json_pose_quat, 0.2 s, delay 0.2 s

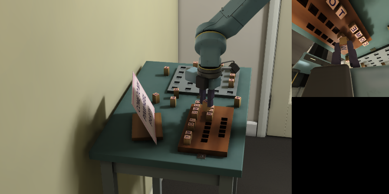R 534 176 902, 0 0 -100, 86 -52 0, 16. Camera 405 1307 1516, 24 -85 -47, -97 -25 -4
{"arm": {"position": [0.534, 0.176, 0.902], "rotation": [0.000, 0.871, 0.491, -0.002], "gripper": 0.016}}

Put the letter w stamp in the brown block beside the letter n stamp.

{"arm": {"position": [0.525, 0.191, 0.900], "rotation": [-0.005, 0.733, 0.680, -0.003], "gripper": 0.006}}
